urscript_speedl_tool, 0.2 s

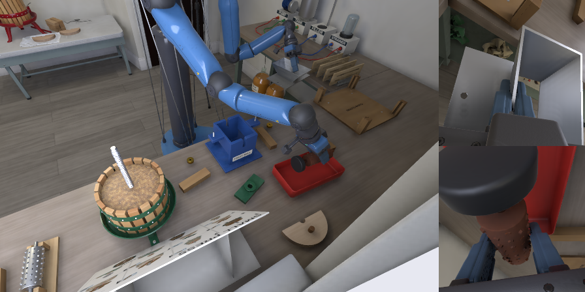R 365 611 524, 53 84 7, -42 19 89, 46. L 427 618 1139, 23 70 -67, -71 -35 -61, 7. Base. Camera 718, 2 74 68, 100 -2 0

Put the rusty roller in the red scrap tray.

speedl(in_tool([0.000, -0.003, 0.000, 0.00, 0.00, 0.00]), a=5) # right
rq_move(157) # right
speedl(in_tool([0.000, 0.000, 0.000, 0.00, 0.00, 0.00]), a=5) # left
rq_move(254) # left
set_base([0.000, 0.000, 0.00])
